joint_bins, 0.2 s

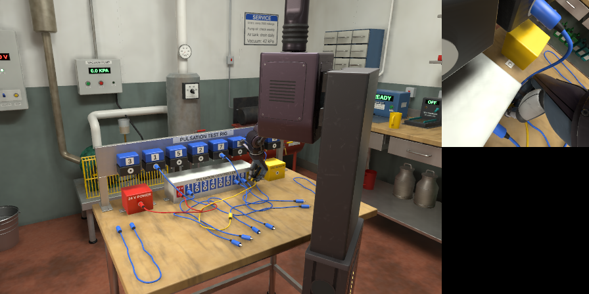R joints 62 70 -118 97 -129 52 -7, 327 -401 865, 29 27 -92, -42 -83 -37, 7, tips 13 24 105, 17 44 106, 4 43 106, -11 39 102, -23 40 92. Torso joints 835. Base. Camera -225 843 1414, 48 -83 -28, -86 -50 0

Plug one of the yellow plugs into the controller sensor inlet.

126 131 128 134 122 130 134 0 128 128 128 128 128 128 128 128 128 128 128 128 128 128 128 128 128 128 128
